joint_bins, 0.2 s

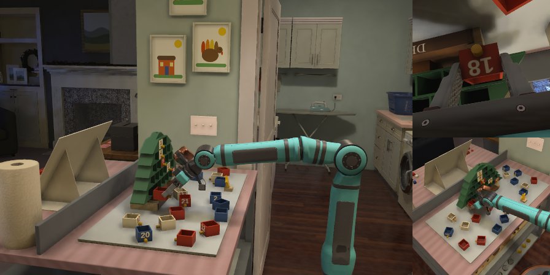R joints -12 -7 105 -6 38 8, 725 131 100, 70 9 -71, -12 99 0, 50. Base. Camera 71 1576 638, 31 -93 -19, -95 -32 2

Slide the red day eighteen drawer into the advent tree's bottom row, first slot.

128 131 125 128 128 128 102 128 128 128
